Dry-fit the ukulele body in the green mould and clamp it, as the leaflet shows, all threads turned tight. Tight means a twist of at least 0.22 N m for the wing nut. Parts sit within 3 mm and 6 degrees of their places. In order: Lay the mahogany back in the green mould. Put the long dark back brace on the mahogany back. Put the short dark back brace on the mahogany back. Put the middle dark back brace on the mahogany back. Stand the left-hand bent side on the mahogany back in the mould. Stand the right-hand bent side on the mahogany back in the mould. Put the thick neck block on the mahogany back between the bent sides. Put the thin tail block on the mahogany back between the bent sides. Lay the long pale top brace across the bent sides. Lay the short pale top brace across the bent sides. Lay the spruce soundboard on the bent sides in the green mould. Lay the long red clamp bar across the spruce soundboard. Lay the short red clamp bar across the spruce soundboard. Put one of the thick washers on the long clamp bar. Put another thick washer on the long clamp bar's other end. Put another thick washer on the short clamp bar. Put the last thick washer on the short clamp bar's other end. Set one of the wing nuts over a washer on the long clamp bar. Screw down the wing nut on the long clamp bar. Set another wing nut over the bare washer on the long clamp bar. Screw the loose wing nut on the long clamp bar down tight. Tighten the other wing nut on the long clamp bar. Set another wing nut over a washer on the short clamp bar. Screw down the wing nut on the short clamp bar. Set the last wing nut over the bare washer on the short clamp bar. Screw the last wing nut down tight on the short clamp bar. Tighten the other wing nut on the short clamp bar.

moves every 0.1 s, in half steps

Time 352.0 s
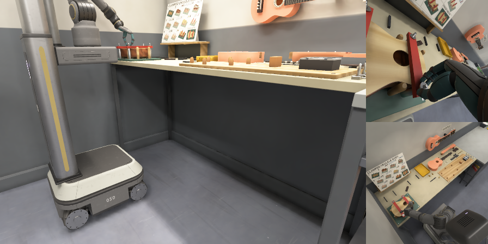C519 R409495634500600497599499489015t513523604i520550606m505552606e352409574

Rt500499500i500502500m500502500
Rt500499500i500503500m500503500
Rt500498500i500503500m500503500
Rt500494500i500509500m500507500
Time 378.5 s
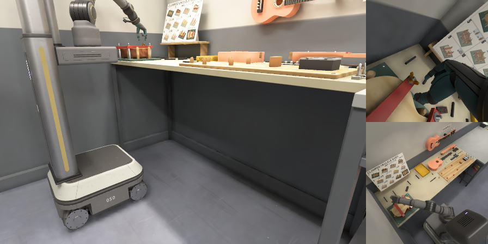C519 R424486678500600500572500569026t513513605i513565605m505537563e381414588

R504500498t499502500i500497500
R520502479500506500500t500505500i500495500
R542506455500512500500t500505500i500495500
R567508426500522500500t500505500i500496500
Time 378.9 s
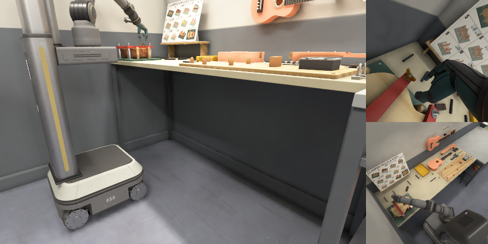C519 R428486675500600500575500566019t513517605i513561605m505537563e381413588

R586512407499528502500t500502500
R596514395499532502500t500510498i501489498m500500498
R601516390499534502500t500501500i500499500m499500500
R603518390500534500500t499500500m500500501
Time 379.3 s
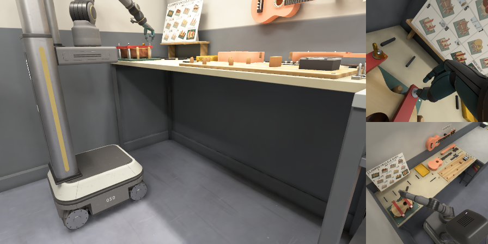C519 R443489658500600500585500552012t513522604i513556605m505537562e383409583

R603520390500534500500m500500501
R604520388498534499500t500499500
R603520390498534499500
R603520390498534499500
